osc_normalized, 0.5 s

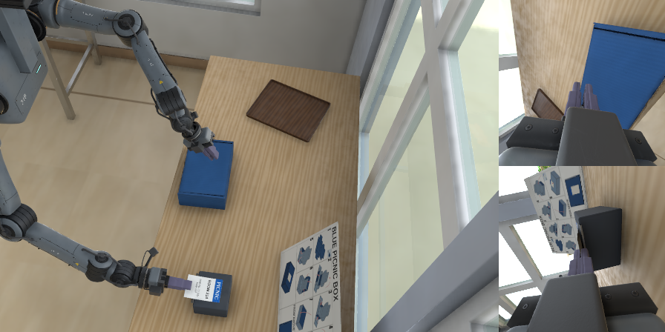R 640 -478 863, 99 -4 -14, -14 0 -99, 0. L 668 -32 972, 50 -1 -87, -87 1 -50, 8. Base. Camera 820 -1009 2324, -1 57 -82, 100 8 4

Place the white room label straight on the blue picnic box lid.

[-0.107, -0.002, 0.369, 0.000, 0.000, 0.000, 0.99, 0.000, 0.000, 0.000, 0.000, 0.000, 0.000, 0.80, 0.000, 0.000, 0.000]
